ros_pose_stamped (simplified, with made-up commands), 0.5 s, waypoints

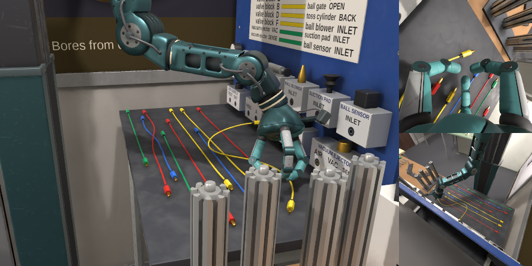R 389 -309 43, -14 -56 -81, -94 -17 29, 21, tips 0 -19 137, 16 9 136, -16 10 136. Base. Camera 55 -895 375, 25 91 -34, 97 -26 1
pose: {position: {x: 0.3885, y: -0.3087, z: 0.0430}, orientation: {x: 0.757, y: -0.579, z: 0.119, w: 0.280}}
gripper: {position: 0.0208}
thumb: {thumb_x: 0.0000, thumb_y: -0.0189, thumb_z: 0.1368}
index: {index_x: 0.0158, index_y: 0.0091, index_z: 0.1362}
middle: {middle_x: -0.0165, middle_y: 0.0095, middle_z: 0.1365}
base: {forward: 0.0000, left: 0.0000, turn_left: 0.000}

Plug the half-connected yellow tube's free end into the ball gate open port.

pose: {position: {x: 0.3935, y: -0.3372, z: 0.0169}, orientation: {x: 0.718, y: -0.638, z: 0.090, w: 0.262}}
gripper: {position: 0.0211}
index: {index_x: 0.0160, index_y: 0.0091, index_z: 0.1364}
middle: {middle_x: -0.0161, middle_y: 0.0099, middle_z: 0.1365}
